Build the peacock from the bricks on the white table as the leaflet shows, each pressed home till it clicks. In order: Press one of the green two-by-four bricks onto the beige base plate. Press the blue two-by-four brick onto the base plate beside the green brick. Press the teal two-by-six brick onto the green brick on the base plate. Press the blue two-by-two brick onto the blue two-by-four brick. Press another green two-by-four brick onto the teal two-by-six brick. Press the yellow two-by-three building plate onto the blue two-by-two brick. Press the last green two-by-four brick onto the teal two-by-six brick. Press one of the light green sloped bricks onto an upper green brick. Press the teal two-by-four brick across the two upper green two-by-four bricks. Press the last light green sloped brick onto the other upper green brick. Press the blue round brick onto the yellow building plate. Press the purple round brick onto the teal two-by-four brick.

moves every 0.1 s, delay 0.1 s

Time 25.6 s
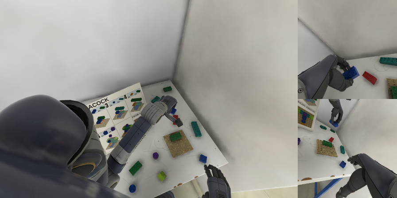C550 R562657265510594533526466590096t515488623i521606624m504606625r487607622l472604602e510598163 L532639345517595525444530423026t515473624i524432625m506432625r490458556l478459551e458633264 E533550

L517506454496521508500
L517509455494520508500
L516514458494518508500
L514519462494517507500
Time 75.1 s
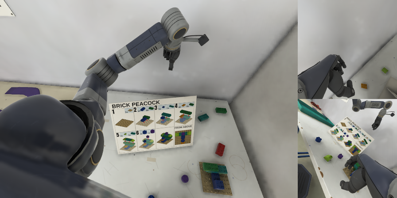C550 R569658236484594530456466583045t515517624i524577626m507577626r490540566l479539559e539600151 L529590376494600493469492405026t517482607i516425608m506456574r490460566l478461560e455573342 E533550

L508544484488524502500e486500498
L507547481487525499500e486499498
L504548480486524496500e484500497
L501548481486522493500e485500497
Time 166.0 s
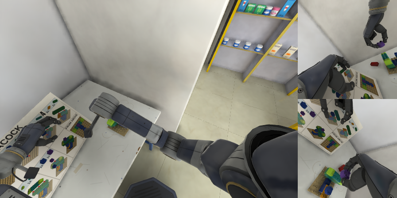C551 R448627335515594529411500546024t515525624i524564625m506566625r490542557l478542551e526621291 L399623308505581558493558419045t515483624i523423625m506423625r490460566l479461560e451633226 E485550

R504529524501502500500
R502531513
R501529505501501501500
R501524501
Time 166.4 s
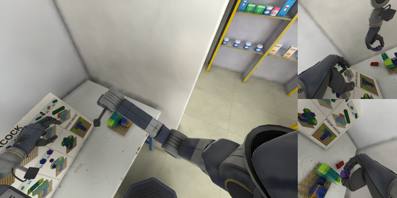C551 R449638347517594529413501548024t515525624i524564625m506566625r490542556l478542551e528621291 L399623308505581558493558419045t515483624i523423625m506423625r490460566l479461560e451633226 E485550

R502520500
R501514500
R501508499
R501503499
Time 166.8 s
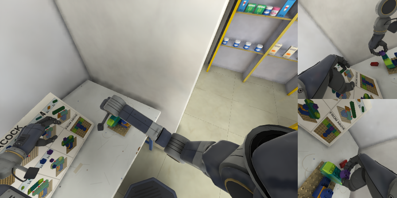C551 R449648347516594529413500549024t515525624i524564625m506566625r490542556l478542551e530623289 L399623308505581558493558419045t515483624i523423625m506423625r490460566l479461560e451633226 E485550

hold
hold
hold
R501500498498500502500
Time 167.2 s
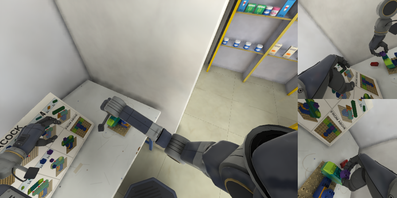C551 R449649347516594529413500549024t515525624i524564625m506566625r490542556l478542551e531624288 L399623308505581558493558419045t515483624i523423625m506423625r490460566l479461560e451633226 E485550

R501501498497499503500
R502502499
R502503499500500501500
R501503499
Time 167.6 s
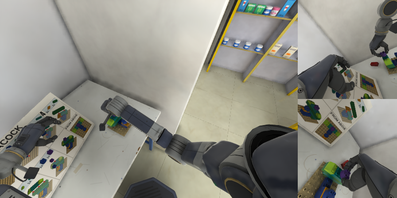C551 R449650347513595527412499548024t515525624i524564625m506566625r490542556l478542551e531624288 L399623308505581558493558419045t515483624i523423625m506423625r490460566l479461560e451633226 E485550

R501502499
R501501499
R501501499
hold
hold
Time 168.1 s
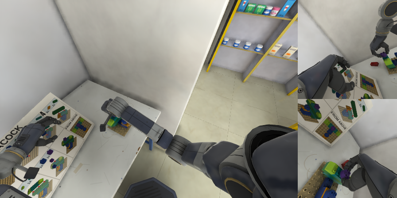C551 R449651347513595527412498548024t515525624i524564625m506566625r490542556l478542551e532624287 L399623308505581558493558419045t515483624i523423625m506423625r490460566l479461560e451633226 E485550

hold
R501503499
R501506499
R501508499
R501509500
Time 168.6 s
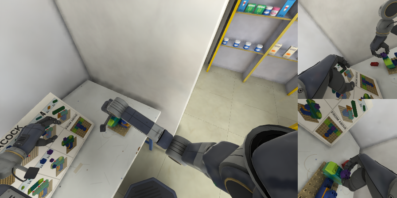C551 R449651347513595528413498548024t515525624i523564625m506565625r490542556l478542551e532624287 L399623308505581558493558419045t515483624i523423625m506423625r490460566l479461560e451633227 E485550

hold
hold
R501504499t503513497i499493498m500495498
R501502499t501504499i500498499m500498499
R501500499t500499500i500501500m500501500
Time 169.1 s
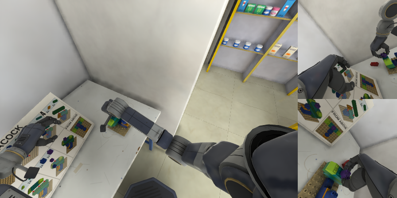C551 R449652348513595528413498548024t514524624i523563625m506565625r490542556l478542551e532625288 L399623308505581558493558419045t515483624i523423625m506423625r490460566l479461560e450633227 E485550

R502497499t500498500i500502500m500502500
R502490499t500497500i500503500m500503500
R502481498t500499500i500501500m500501500
R509471492502500503500t500495500i500507500m500506500r500500501l500500501
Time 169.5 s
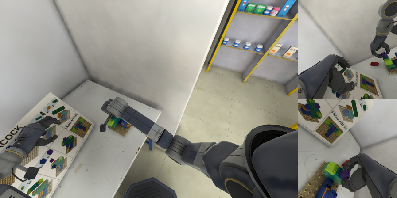C551 R449650347513595527412498548029t514522624i524565625m506567625r490542556l478542551e532624287 L399623308505581558493558419045t515483624i523423625m506423625r490460566l479461560e451633226 E485550

R518465484504500505500t501491500i500514500m500512500r500500503
R528466474506500506500t501493500r500499503l501498505
R535470468507500507500r500498507l500499503
R534476469506500507500l501497504
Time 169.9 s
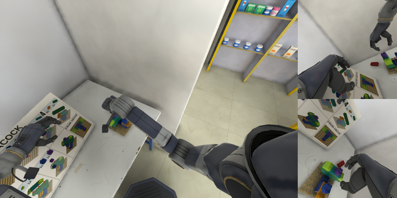C551 R456636341507594532413490548048t515515624i524577625m506578625r490542558l478541553e537628282 L399623308505581558493558419045t515483624i523423625m506423625r490460566l479461560e451633226 E485550

R529480473505500505500r500500504l501498503
R521486481503500503500r500500502
R513491488502500501500r500500502l500500502
R507495495501500500500
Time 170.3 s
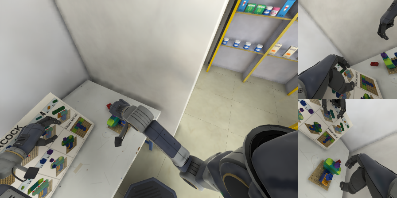C551 R468627330498592539414478547051t515514624i524580625m506580625r490541564l479538557e545632269 L399623308505581558493558419045t515483624i523423625m506423625r490460566l479461560e450633227 E485550

hold
R501500499l500501501
hold
hold
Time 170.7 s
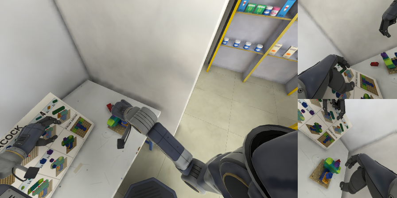C551 R470626328498592540414478546051t515514624i524580625m506580625r490540566l479539559e546632267 L399623308505581558493558419045t515483624i523423625m506423625r490460566l479461560e451633226 E485550

hold
hold
hold
hold
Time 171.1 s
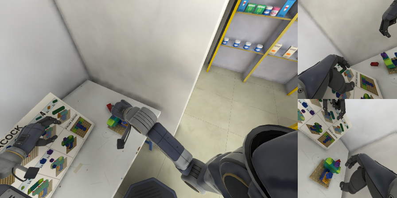C551 R470626328498592540414478546051t515514624i524580625m506580625r490540566l478539559e546632267 L399623308505581558493558419045t515483624i523423625m506423625r490460566l479461560e451633227 E485550

hold
hold
hold
hold
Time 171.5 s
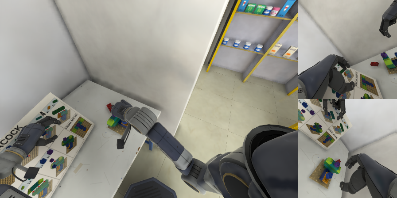C551 R470626328498592540414478546051t515514624i524580625m506580625r490540566l478539559e546632267 L399623308505581558493558419045t515483624i523423625m506423625r490460566l479461560e451633226 E485550

done
